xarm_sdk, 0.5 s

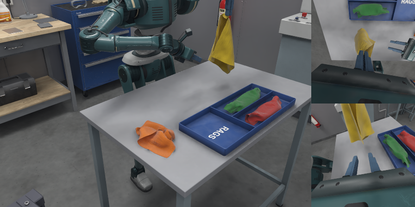R 411 -87 203, 7 85 -51, 99 -10 -2, 31. L 442 88 384, 1 -1 -100, -22 -98 1, 3. Base. Camera 1201 -1049 665, -65 58 -49, 67 74 -2
right.set_servo_cartesian([410.9, -87.0, 203.3, -177.5, -59.0, 82.1])
right.set_gripper_position(239)
left.set_servo_cartesian([442.5, 87.8, 383.7, 179.6, -0.5, -12.6])
left.set_gripper_position(20)
base.move(0.0, 0.0, 0.0)

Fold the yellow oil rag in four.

right.set_servo_cartesian([414.2, -65.9, 195.8, -177.6, -62.7, 81.6])
right.set_gripper_position(199)
left.set_servo_cartesian([442.7, 87.6, 384.0, 179.6, -0.5, -12.6])
left.set_gripper_position(4)
base.move(-0.1, -0.2, 0.0)
